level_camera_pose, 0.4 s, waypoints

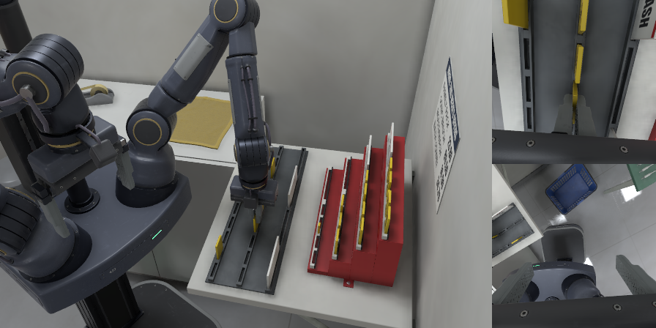R -251 502 496, 0 100 0, -64 0 -77, 110. L -26 926 842, 0 100 0, 97 0 -25, 4. Base. Camera 978, -4 66 75, 100 6 0
R437625374500600500436500423110 L493732461500600500597500475004 B500500500

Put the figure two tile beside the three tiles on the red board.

L495725461500600500597500475000
